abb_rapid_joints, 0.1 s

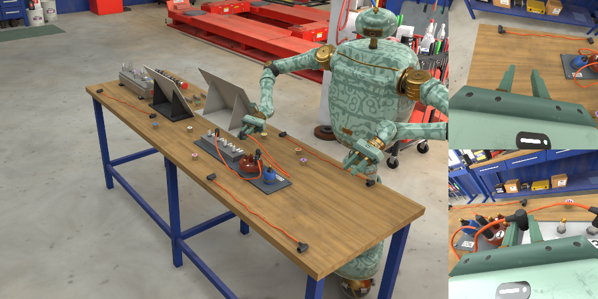R joints 50 65 -79 110 -21 -37 -68, 553 -282 121, 92 25 -32, 26 -97 0, 21. L joints 73 75 -90 135 36 -61 -91, 476 273 183, 78 -15 -61, -19 -98 -1, 34. Torso joints 359. Base. Camera 1689 1106 1038, -52 -70 -48, -80 60 0
T_ROB_R: MoveAbsJ [50.1,65.2,-79.3,109.7,-20.5,-36.7,-67.9], vmax, fine, tool0;
T_ROB_R: g_MoveTo 21.0;
T_ROB_L: MoveAbsJ [72.9,75.5,-89.9,134.8,35.6,-61.0,-90.6], vmax, fine, tool0;
T_ROB_L: g_MoveTo 34.0;
Set_torso [359.1];
Set_base [0.0,0.0,0.0];

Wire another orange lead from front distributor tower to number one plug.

T_ROB_R: MoveAbsJ [50.4,63.3,-78.2,104.8,-23.4,-33.1,-67.0], vmax, fine, tool0;
T_ROB_R: g_MoveTo 0.0;
Set_base [0.1,-0.1,0.0];
